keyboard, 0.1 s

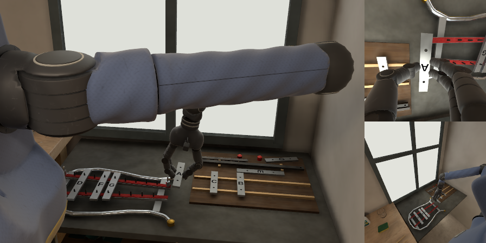R 1 733 1207, -17 98 2, -98 -18 11, 19, tips 0 -22 176, 15 19 178, -15 19 178. Base. Camera 827, 1 41 91, 100 -2 0

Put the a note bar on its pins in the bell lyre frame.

> a25 s1 x15
